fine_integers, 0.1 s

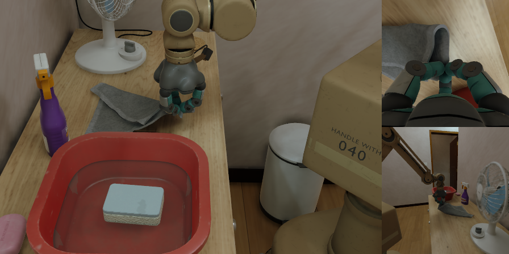R 459 -351 77, 0 0 -100, 38 92 0, 4, tips 0 -13 113, 10 6 113, -11 6 113. Camera 1014 226 624, -57 -56 -60, -71 70 3
45860,-35095,7715,6145,30796,-12,376,0,-1297,11333,975,563,11284,-1093,631,11287

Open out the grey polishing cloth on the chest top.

44064,-34293,5132,3644,31192,-9,0,0,-243,10422,-619,-334,9474,502,-266,9561
